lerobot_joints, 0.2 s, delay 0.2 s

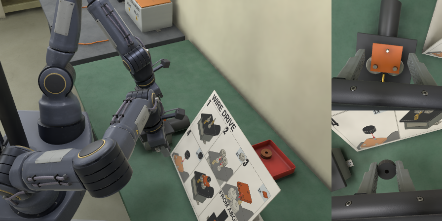R joints 13 51 63 113 -78 64 -102, 427 4 165, 28 16 -95, 17 -98 -11, 28. L joints 9 15 17 129 -60 39 81, 389 228 150, 27 13 -95, 46 -89 2, 70. Torso joints 579. Base. Camera 461 -808 1023, -3 76 -65, 100 4 0
{"right_j1.pos": 12.8, "right_j2.pos": 51.4, "right_j3.pos": 62.6, "right_j4.pos": 112.7, "right_j5.pos": -77.8, "right_j6.pos": 64.1, "right_j7.pos": -101.7, "right_grip.pos": 26, "left_j1.pos": 8.7, "left_j2.pos": 14.6, "left_j3.pos": 16.9, "left_j4.pos": 129.4, "left_j5.pos": -59.7, "left_j6.pos": 38.7, "left_j7.pos": 81.0, "left_grip.pos": 64, "t1.pos": 579.2, "forward.pos": 0.0, "left.pos": 0.0, "turn_left.pos": 0.0}

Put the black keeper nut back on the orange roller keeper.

{"right_j1.pos": 12.8, "right_j2.pos": 51.4, "right_j3.pos": 62.6, "right_j4.pos": 112.7, "right_j5.pos": -77.8, "right_j6.pos": 64.1, "right_j7.pos": -101.7, "right_grip.pos": 0, "left_j1.pos": 14.7, "left_j2.pos": 12.8, "left_j3.pos": 14.2, "left_j4.pos": 118.4, "left_j5.pos": -47.9, "left_j6.pos": 39.8, "left_j7.pos": 79.1, "left_grip.pos": 64, "t1.pos": 579.1, "forward.pos": 0.0, "left.pos": 0.0, "turn_left.pos": 0.0}
